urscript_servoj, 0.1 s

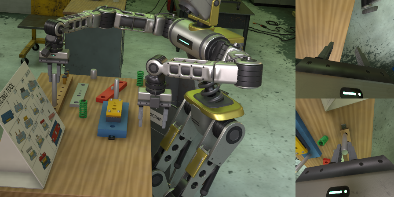R joints 97 20 -98 52 -81 90 -33, 591 -172 158, 0 0 -100, 90 -43 0, 20. L joints 112 66 -112 118 -83 84 -66, 380 280 142, 0 0 -100, -90 44 0, 68. Torso joints 380. Base. Camera 1075 1547 833, -43 -82 -38, -90 44 7
servoj([1.6969, 0.3468, -1.7178, 0.9055, -1.4161, 1.5626, -0.5724]) # right
rq_move(210) # right
servoj([1.9514, 1.1580, -1.9559, 2.0657, -1.4572, 1.4676, -1.1505]) # left
rq_move(97) # left
set_torso([0.380])
set_base([0.000, 0.000, 0.0000])

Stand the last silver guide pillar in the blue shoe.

servoj([1.7436, 0.3503, -1.6997, 1.0369, -1.3978, 1.5932, -0.4448]) # right
rq_move(233) # right
servoj([1.9515, 1.1588, -1.9560, 2.0668, -1.4578, 1.4674, -1.1502]) # left
set_base([0.000, 0.000, 0.0003])
